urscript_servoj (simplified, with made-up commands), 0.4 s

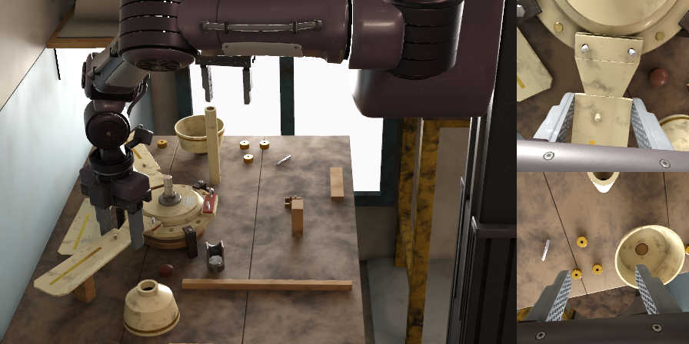R joints 104 80 -121 120 -74 -6 -132, 361 -353 142, -1 0 -100, 99 -17 -1, 67. L joints 93 3 -127 74 -55 12 -137, 510 19 66, 0 0 -100, -86 51 0, 57. Torso joints 801. Base. Camera 196 1172 861, 6 -86 -50, -100 -5 -3
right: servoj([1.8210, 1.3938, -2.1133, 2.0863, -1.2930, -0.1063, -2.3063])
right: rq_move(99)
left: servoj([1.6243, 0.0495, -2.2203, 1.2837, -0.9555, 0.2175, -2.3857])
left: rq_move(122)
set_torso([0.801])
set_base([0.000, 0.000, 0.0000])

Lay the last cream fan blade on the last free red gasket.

right: servoj([1.8176, 1.3836, -2.1112, 2.0882, -1.2911, -0.1053, -2.2902])
left: servoj([1.6293, 0.0570, -2.2162, 1.2940, -0.9570, 0.2172, -2.3811])
left: rq_move(99)
set_base([0.000, 0.000, 0.0002])
